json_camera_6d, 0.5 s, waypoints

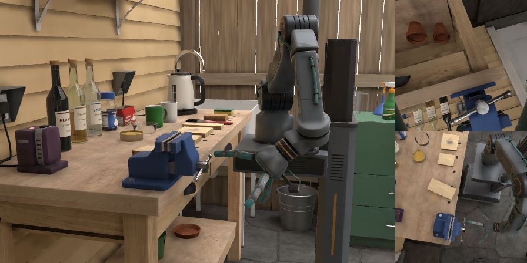R 109 154 1172, -74 65 18, -57 -46 -68, 142, tips 0 -108 127, 96 55 129, -96 55 129. Camera 1240, -1 -98 -19
{"arm": {"position": [0.109, 0.154, 1.172], "rotation": [0.358, 0.609, -0.708, -0.567, -0.461, -0.683], "gripper": 0.142, "thumb": [0.000, -0.108, 0.127], "index": [0.096, 0.055, 0.129], "middle": [-0.096, 0.055, 0.129]}}

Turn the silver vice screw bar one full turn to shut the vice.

{"arm": {"position": [0.109, 0.162, 1.169], "rotation": [0.394, 0.624, -0.675, -0.542, -0.436, -0.719], "gripper": 0.142, "thumb": [0.000, -0.109, 0.127], "index": [0.096, 0.055, 0.129], "middle": [-0.096, 0.055, 0.129]}}
